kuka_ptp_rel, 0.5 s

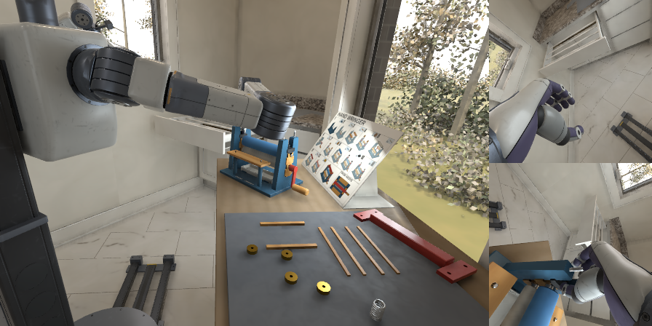R joints 68 50 -65 95 79 -55 -39, 635 -202 1011, 38 -12 -92, 32 95 1, 11, tips 15 29 125, 15 66 126, 6 45 71, -10 41 63, -22 40 58. L joints 93 73 -57 119 77 -100 51, 471 350 1219, 0 0 -100, -98 -20 0, 42, tips 15 -18 125, 21 -75 125, 4 -76 125, -12 -76 122, -27 -78 109. Torso joints 727. Base. Camera -301 -707 1258, 83 43 -35, 47 -88 4

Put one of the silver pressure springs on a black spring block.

R: PTP_REL {A1 3.79, A2 -0.21, A3 1.79, A4 0.28, A5 2.03, A6 -4.68, A7 0.89}
R: GRIP(10.1)
R: SET_middle({middle_x 0.5, middle_y -0.4, middle_z 2.0})
R: SET_ring({ring_x 0.0, ring_y -1.1, ring_z 2.7})
R: SET_little({little_x 0.8, little_y -1.0, little_z 1.5})
L: GRIP(42.3)
